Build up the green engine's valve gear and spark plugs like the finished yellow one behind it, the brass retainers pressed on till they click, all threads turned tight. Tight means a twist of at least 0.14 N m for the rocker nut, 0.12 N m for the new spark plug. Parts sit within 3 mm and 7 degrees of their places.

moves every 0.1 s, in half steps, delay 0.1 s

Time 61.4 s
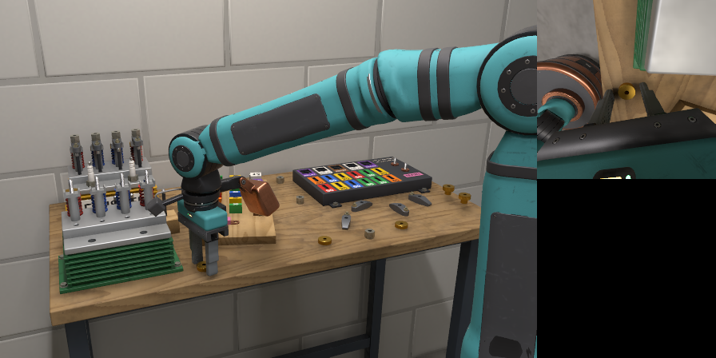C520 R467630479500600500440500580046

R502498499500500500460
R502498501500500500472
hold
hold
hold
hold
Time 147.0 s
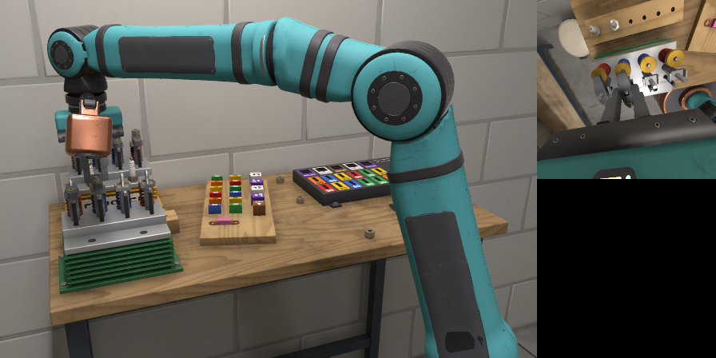C520 R418587484500600500593500537020

hold
hold
hold
hold
R502498499500500500510
hold
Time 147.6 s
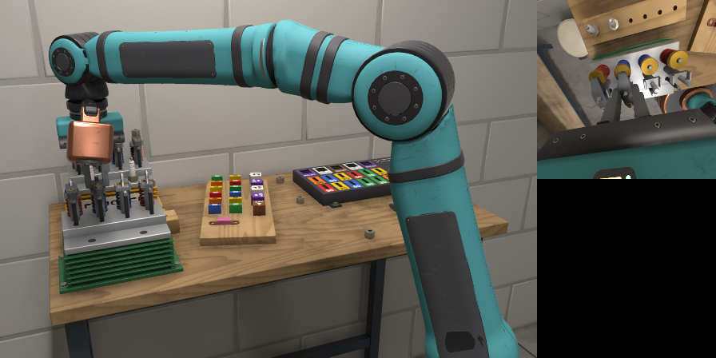C520 R418589484500600500593500537020

hold
hold
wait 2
R502474499
R504452499500502500508
R510430501500506500500
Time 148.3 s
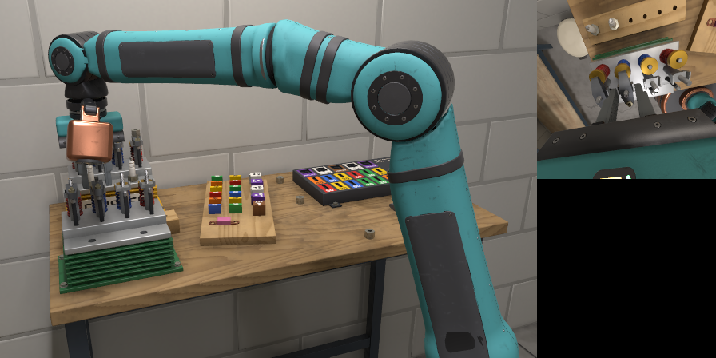C520 R418587484500600500593500536038

R523422507500512500500
R554436520500528500500
R588458535500548500500
R621486549500566500500
R644508556500580500500
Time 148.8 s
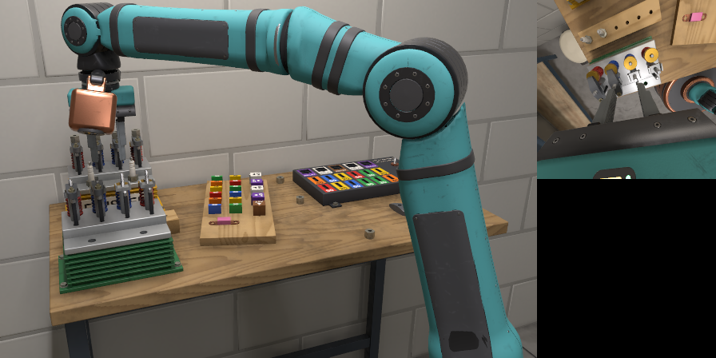C520 R429577489500600500599500516038

R655524561500586500500
R661532563500590500500
R663536563500590500500
R663538563500590500500
R663538563501590498500
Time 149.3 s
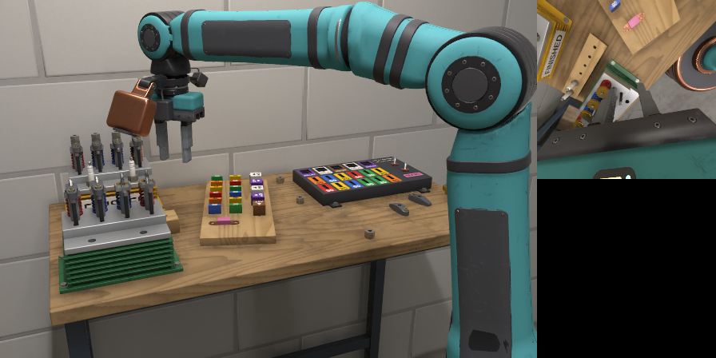C520 R456582500500600499593500463038

R663538563501590498500
R663538563501592498500
R663538563502592499500
R663538563502590499500
R661538563502590499500
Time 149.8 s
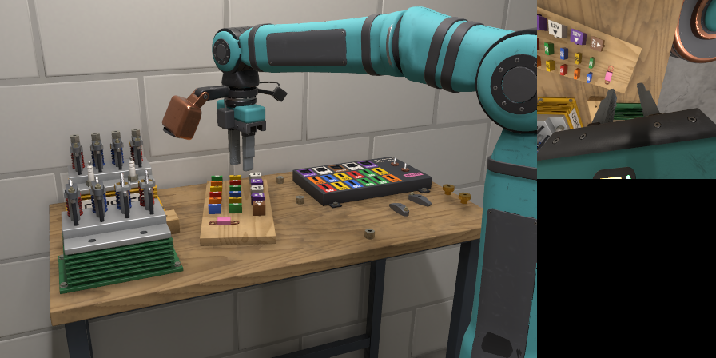C520 R487590512500600499554500416038

R660538565501590498500
R660538565501590498500
R662538565501590498500
R663538563502590499500
R663538563502590499500
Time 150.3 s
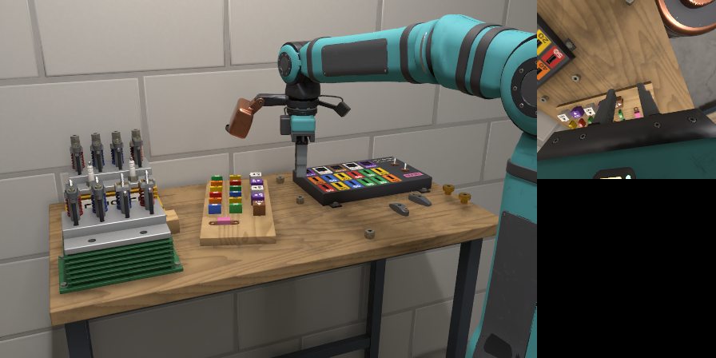C520 R521599526499600499490499401038

R663538563501590498500
R662538565501590498500
R662538565501590498500
R660538565501590496500
R658538564501588496500
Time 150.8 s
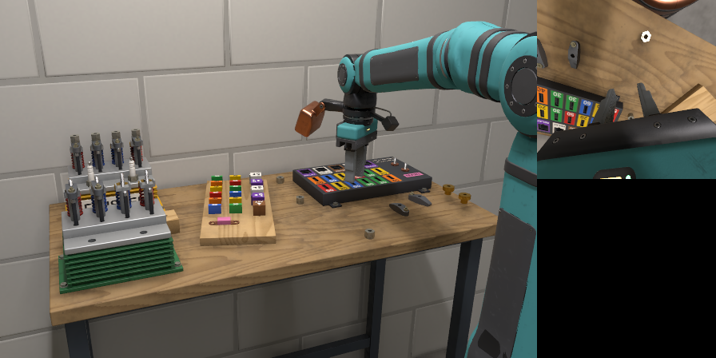C520 R549606537499600499439499421038

R647542559501582496500
R629546551501572496500
R594550536501552498500
R558548523501532498500
R528536512
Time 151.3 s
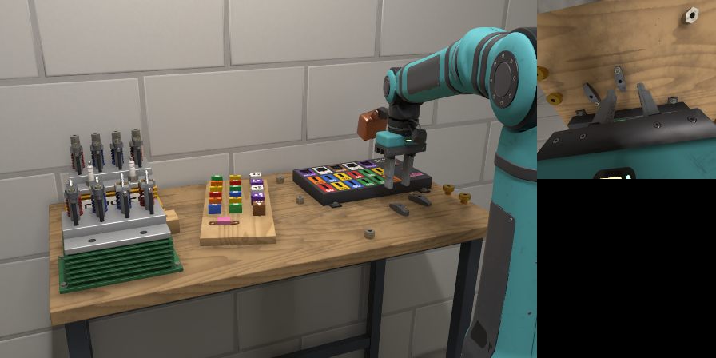C520 R575616548499600499408499461038

hold
R504506501
hold
hold
hold
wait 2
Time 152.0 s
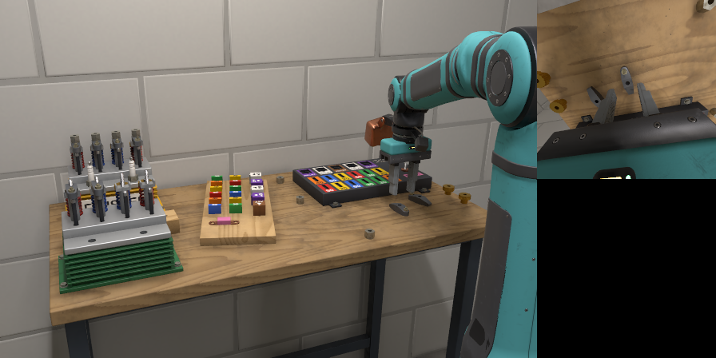C520 R576619549500600500407500463038

R497498497
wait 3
R499498498
hold
hold
R499520498502498501500
R499542498502494501500
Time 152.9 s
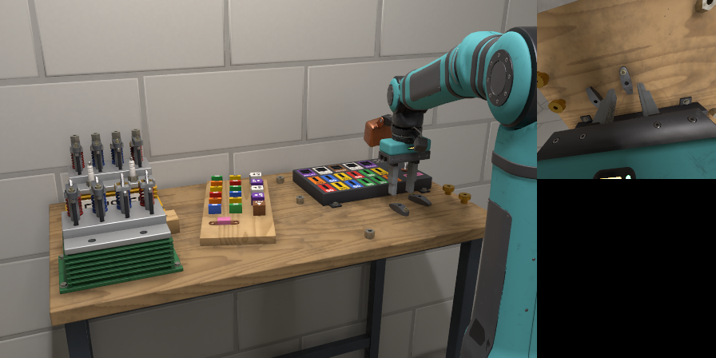C520 R576619548500600500407500463038

R501556496
R501556498
R501538498
hold
R499506498
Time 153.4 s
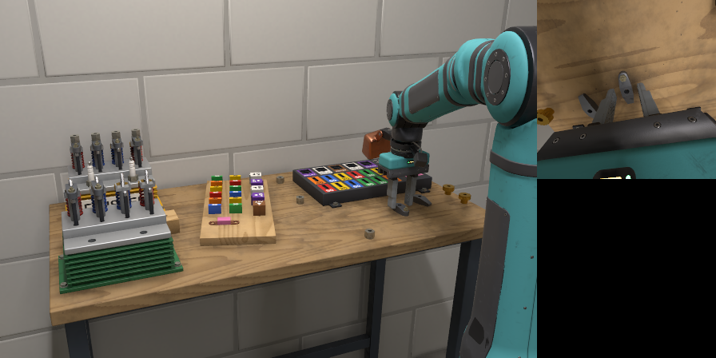C520 R576628548500600500408500460038

hold
hold
R501498498500500500462
hold
hold
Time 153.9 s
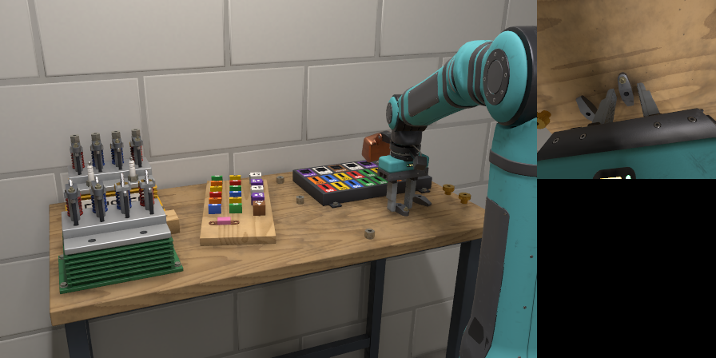C520 R576629548500600500408500460034

hold
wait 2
R499476498
R491452495
R467424484
R438408471
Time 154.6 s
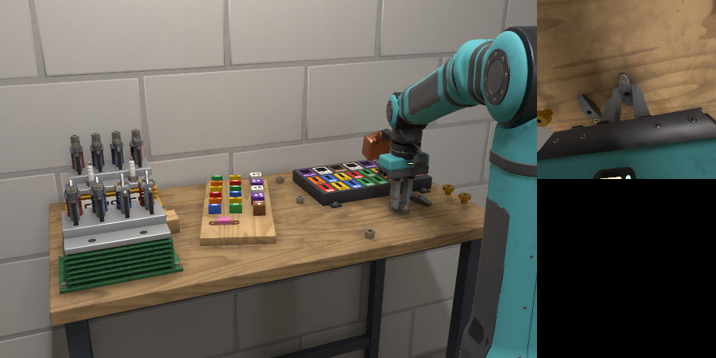C520 R576627548499600500408500460020

R401406456
R370414445
R350428436500502500500
R339440431
R333446429
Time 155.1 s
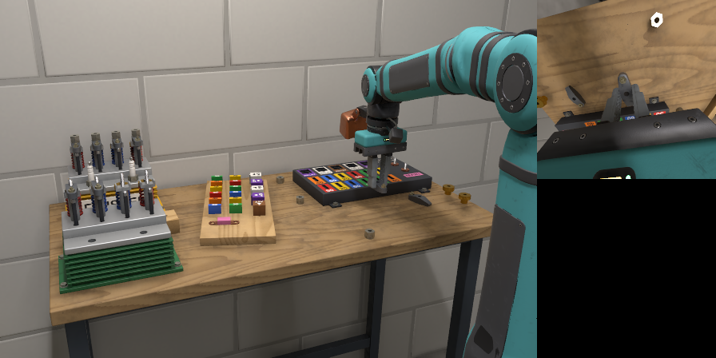C520 R557611541500600500408500461020

R331450429
R331452429
R331452429
R331452429499502502500
R332454427
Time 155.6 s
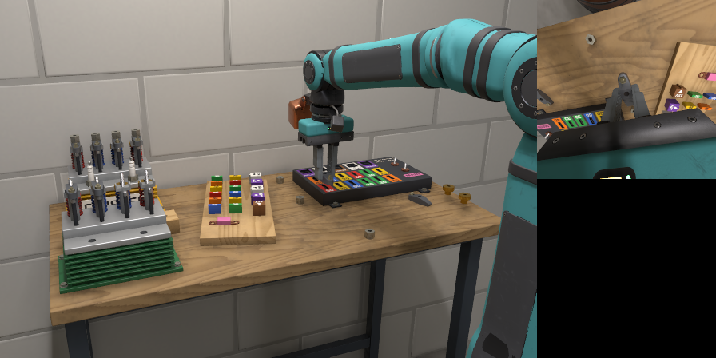C520 R525601528501600501408501461020

R331454429
R331454429
R331454429
R329452428499502502500
R332454427
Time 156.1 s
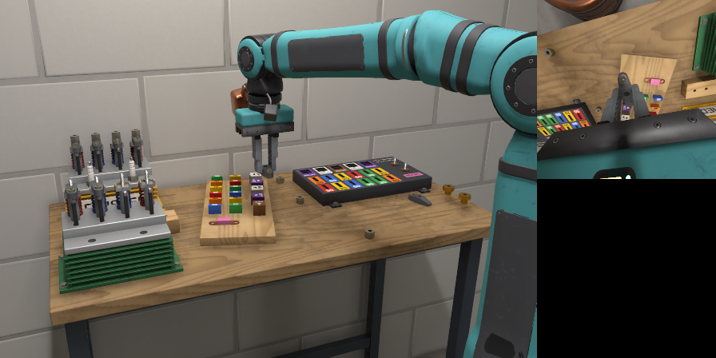C520 R489591513500600501408501462020

R331454429
R331454429
R331454429
R331454429498502501500
R337456430
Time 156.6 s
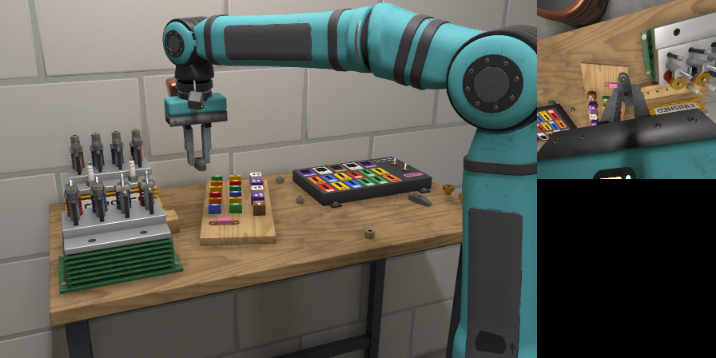C520 R460583501500600501407501463020

R352466437
R372478445
R408500460
R441516474
R470518487
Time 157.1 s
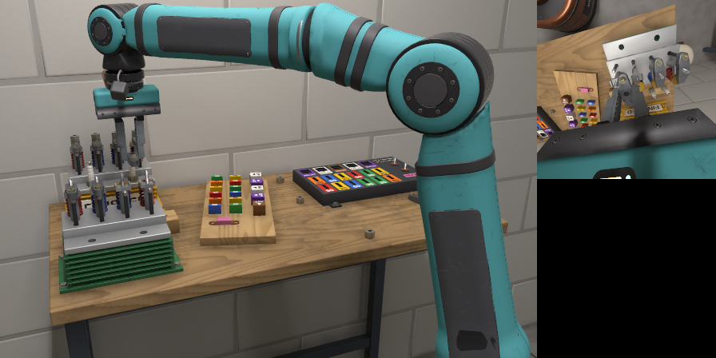C520 R432578490500600500407500463020

hold
hold
hold
hold
hold
hold
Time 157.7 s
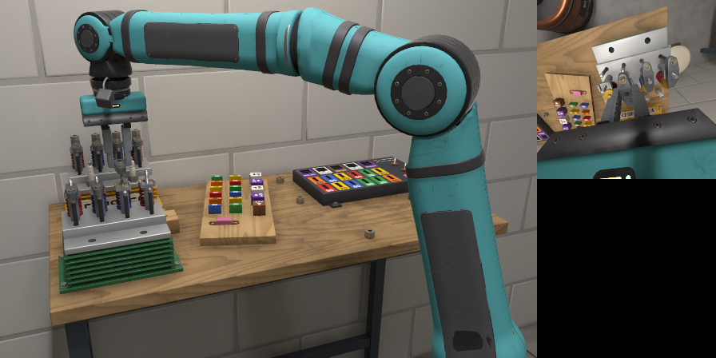C520 R428581488500600500407500463020

R504496499
R506496502
hold
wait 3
R504508499
R504518499
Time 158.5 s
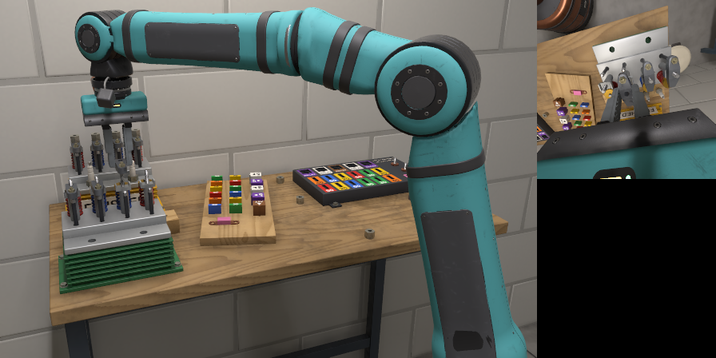C520 R428581489500600500407500464020

R502532499
R502540499
R502538499
R502532499
R502518499
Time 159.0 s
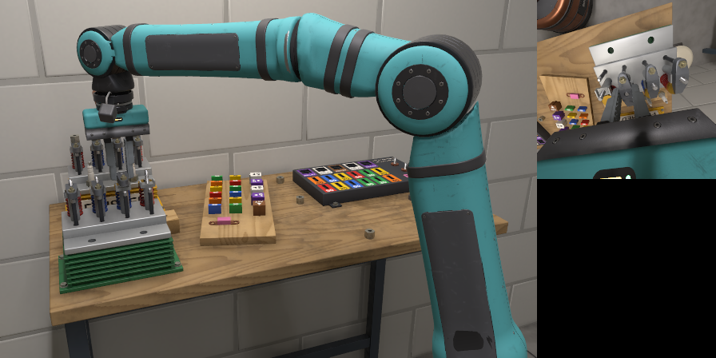C520 R429588489500600500407500463020

hold
hold
hold
hold
R502498499500500500510
hold
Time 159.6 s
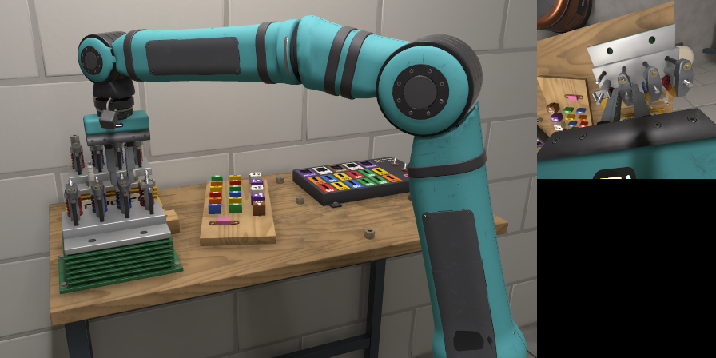C520 R429590489500600500407500463020

hold
hold
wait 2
R504474499
R504452499500500500508
R511430503
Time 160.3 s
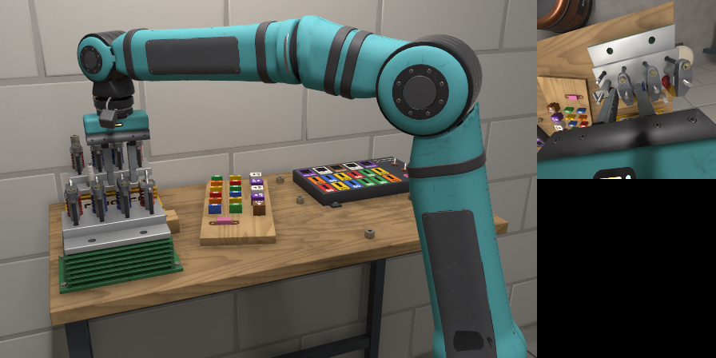C520 R429588489500600500407500463030

R522424509
R554436522500498500500
R589456539500496500500
R626484554500494500500
R648508565500492500500
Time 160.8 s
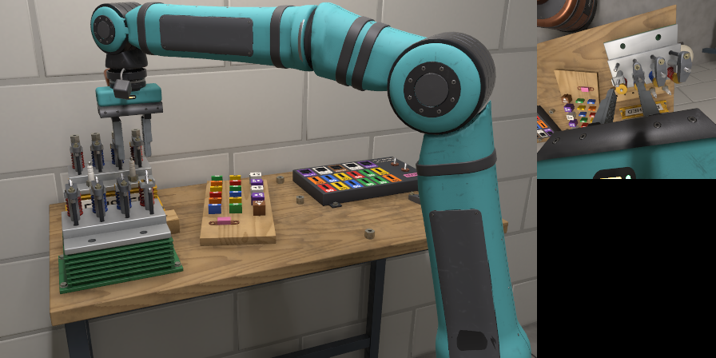C520 R437577492500600500407500462038

R660524571502492501500
R664534572502490501500
R666538573
R668538573501490498500
R668538573501492498500
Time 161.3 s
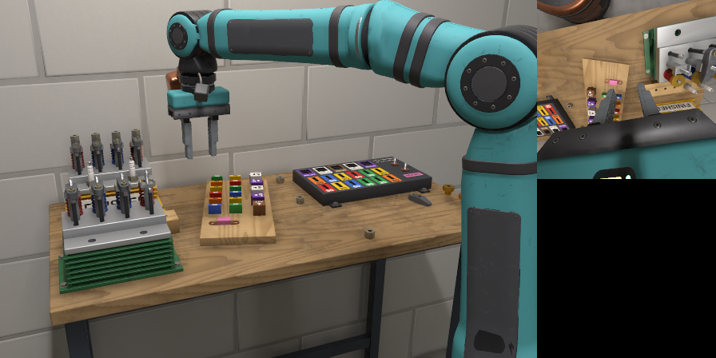C520 R467582506499600500410499457038

R668538573501490498500
R668540573501492498500
R668538573502490501500
R668540573502492501500
R668538573502490499500
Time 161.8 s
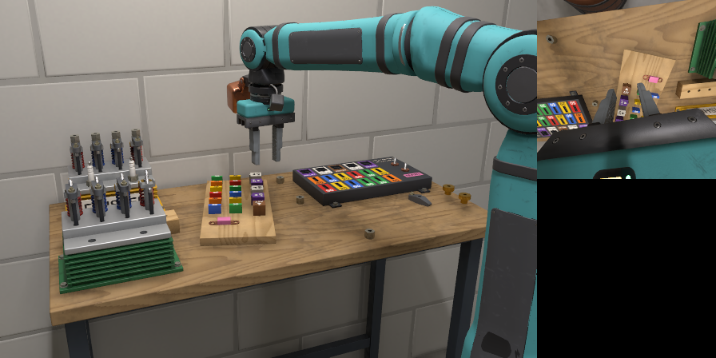C520 R499590521499600500412499452038

R668540575501492498500
R668538575501490498500
R668538575501492498500
R668540573502490499500
R668540573502492499500
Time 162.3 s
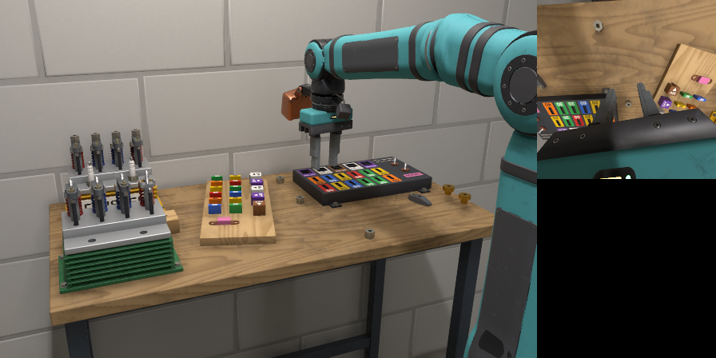C520 R532598535499600499415499447038

R666540575502492499500
R666538575501492498500
R668540575501490498500
R668540575501490498500
R666540573501490498500
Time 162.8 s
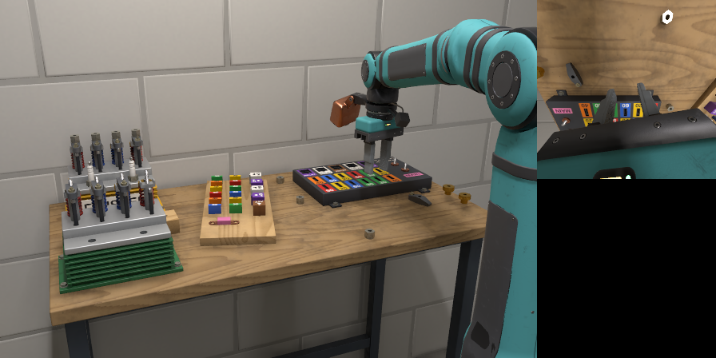C520 R567607551499600500419499441038

R651542566501492498500
R633546558501494498500
R596550541
R561548527501496498500
R530536513
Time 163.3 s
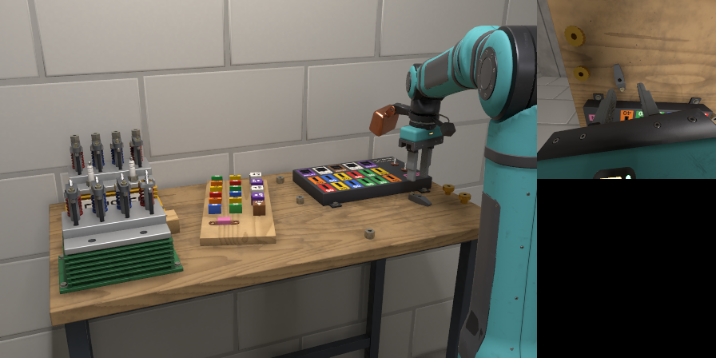C520 R589615561499600500421499438038

hold
R504506501502500499500
hold
hold
hold
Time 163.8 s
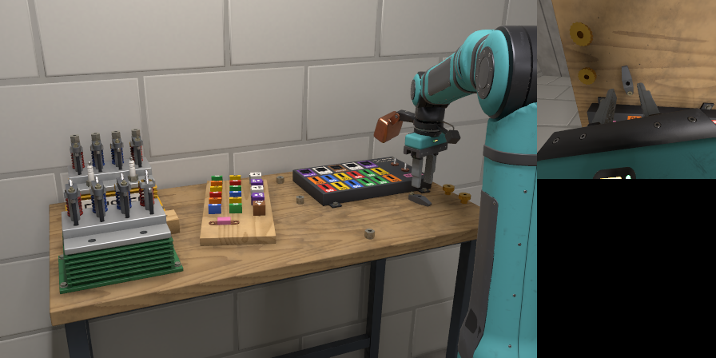C520 R592619562500600500422500438038

hold
hold
R497498497
R495498496
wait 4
R499518496500504500500
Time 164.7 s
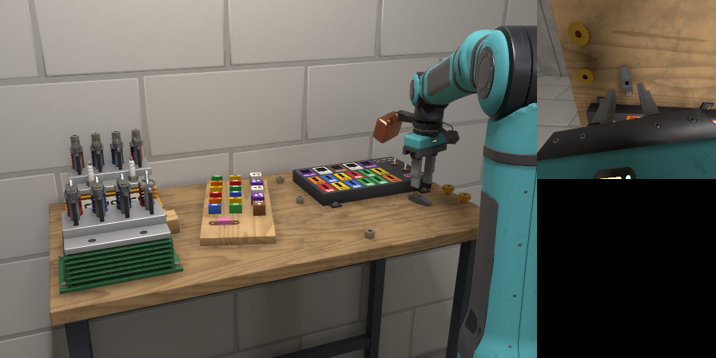C520 R591619562500600500422500438038

R499540496500508500500
R499554496
R499554498
R499538498
hold
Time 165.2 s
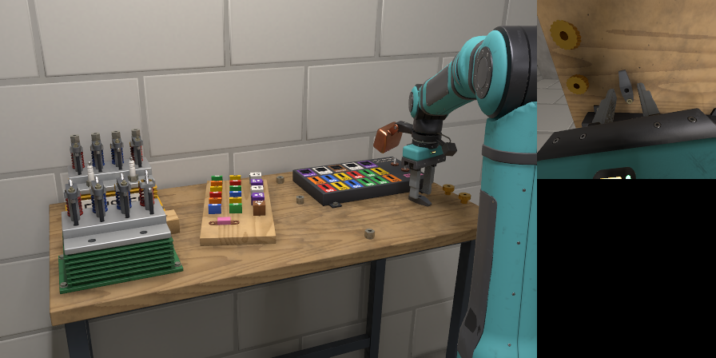C520 R591627562500600500420500440038

hold
hold
R501498498500500500462
hold
hold
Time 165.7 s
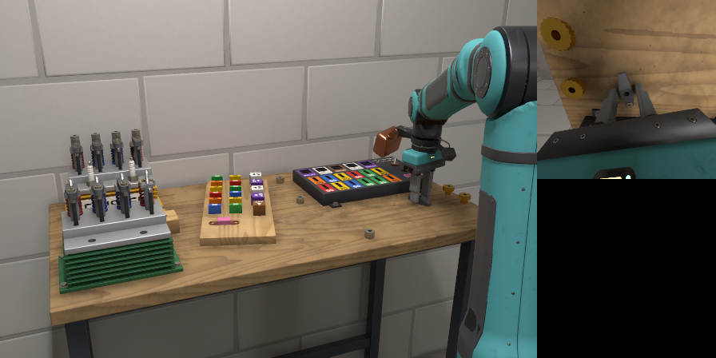C520 R591629562500600500420500441020

hold
hold
R499498498
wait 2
R499476498
R492452493500496500500
R469424485500484500500
R440408470500468500500
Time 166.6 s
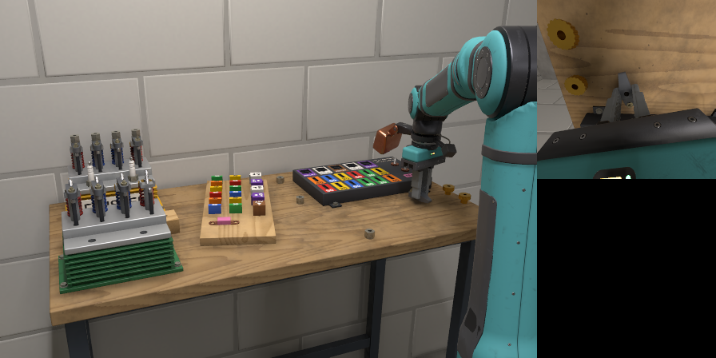C520 R591625562500600500420500440020

R403408454500448500500
R376416440500434500500
R357430432500424500500
R348442428499418502500
R343450426499414502500
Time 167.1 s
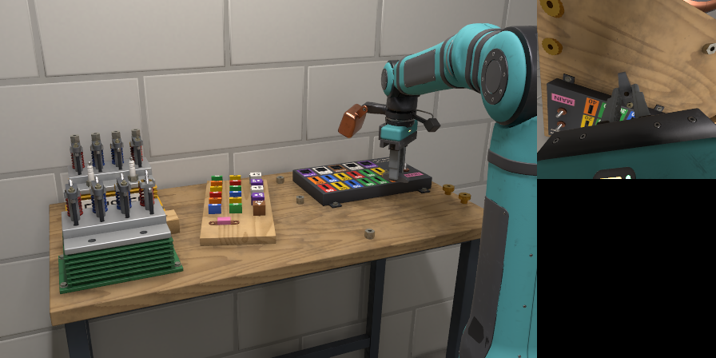C520 R568609551501600500453501412020

R341454423499414502500
R339456423499414502500
R339456423499414502500
R341456425499414502500
R341456425499414502500
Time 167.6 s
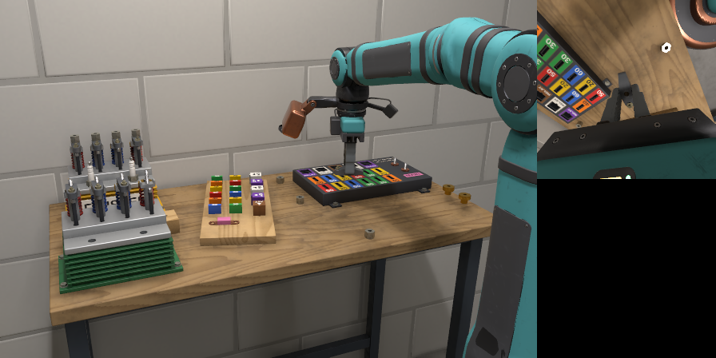C520 R540601539501600501504501400020

R341456423498414501500
R339458423498412501500
R339458423498412501500
R339458425498412501500
R341456425499414502500
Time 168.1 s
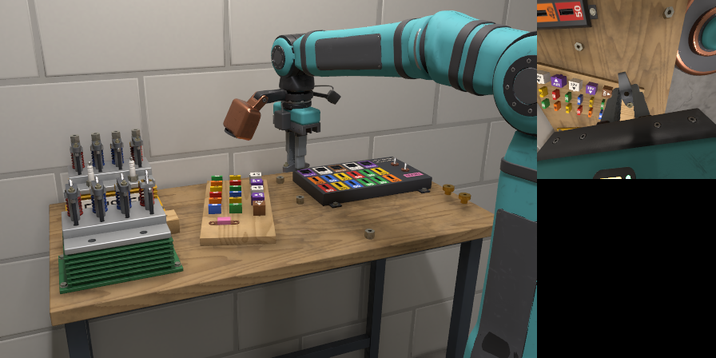C520 R506592523501600500563500422020

R341456425499414502500
R341458425499414502500
R339458425498412501500
R339458423498412501500
R341458425498414501500
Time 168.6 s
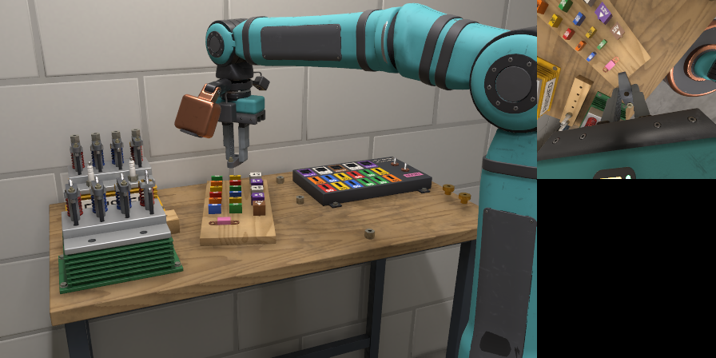C520 R475584509500600500595500470020

R341458423498414501500
R345460426499416502500
R359468433499422502500
R379480443499434502500
R412500459499452502500
